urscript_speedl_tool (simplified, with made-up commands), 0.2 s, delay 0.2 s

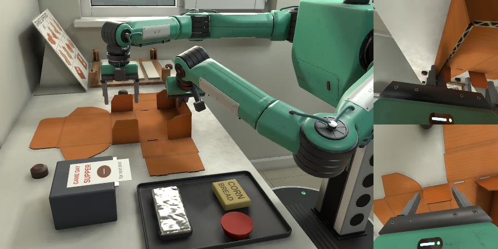R -203 373 954, 0 100 1, 98 0 21, 84. L -9 364 915, -13 76 63, -98 1 -22, 3. Base. Camera 421, 1 43 90, 100 -2 0

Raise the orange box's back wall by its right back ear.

right: speedl(in_tool([0.000, 0.056, -0.045, 0.00, 0.00, 0.00]), a=5)
right: rq_move(59)
left: speedl(in_tool([0.000, 0.000, 0.000, 0.00, 0.00, 0.00]), a=5)
left: rq_move(255)
set_base([0.000, 0.000, 0.00])
